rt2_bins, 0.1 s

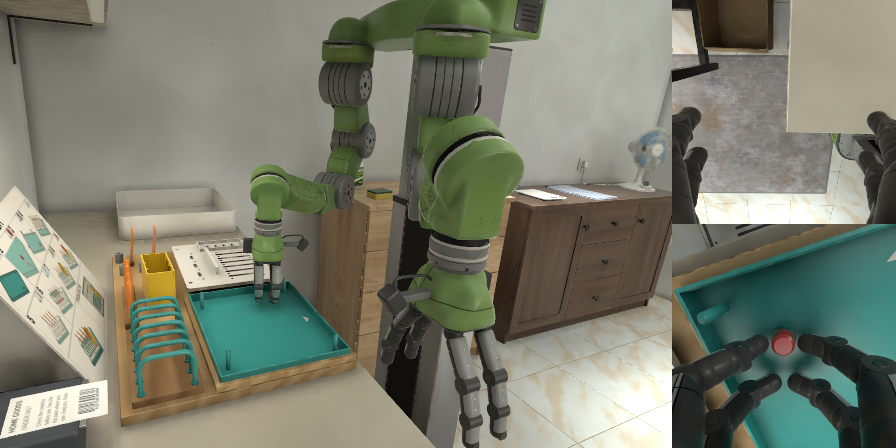R 352 -4 821, 0 -1 -100, 26 97 -1, 22, tips 18 -19 146, 18 19 145, -18 10 145, -18 -10 145. L 339 560 963, 0 0 -100, 0 -100 0, 126, tips 18 74 147, 18 -74 147, -18 -74 147, -18 74 147. Base. Camera 653 882 1274, -45 -85 -28, -89 45 7

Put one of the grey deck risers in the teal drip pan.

0 128 128 137 128 128 128 197 128 128 128 128 127 128 128 128 128 128 127 128 128 128 128 128 128 128 0 128 128 128 128 128 128 128 128 128 128 128 128 128 128 128
